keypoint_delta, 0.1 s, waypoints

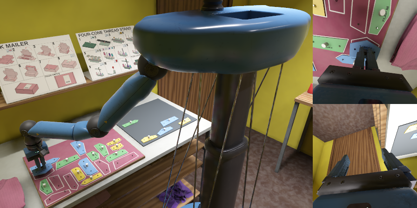R 454 673 1395, -29 82 49, -86 0 -52, 94. L -571 786 856, 0 100 0, -78 0 -63, 11. Base. Camera 846, -1 46 89, 100 2 0

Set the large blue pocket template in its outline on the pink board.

R501500500 L500499500509501507492501494 B500500500
